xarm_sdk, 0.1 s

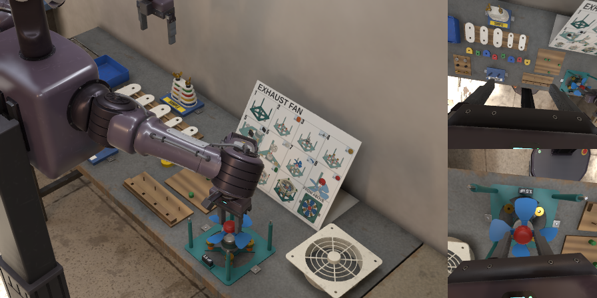R 337 -330 107, 0 0 -100, -9 100 0, 45. L 510 114 467, 0 0 -100, 0 -100 0, 110. Base. Camera -576 -1173 1452, 55 52 -65, 68 -73 -1
right.set_servo_cartesian([337.3, -330.4, 107.0, 179.9, -0.1, -174.8])
right.set_gripper_position(345)
left.set_servo_cartesian([509.7, 114.4, 467.0, -179.9, 0.0, 0.0])
left.set_gripper_position(850)
base.move(0.0, 0.0, 0.0)

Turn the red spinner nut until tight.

right.set_servo_cartesian([338.4, -329.9, 107.1, 179.8, -0.1, -151.3])
left.set_servo_cartesian([510.7, 114.4, 466.7, -179.9, 0.0, 0.0])
base.move(-0.1, 0.0, 0.0)
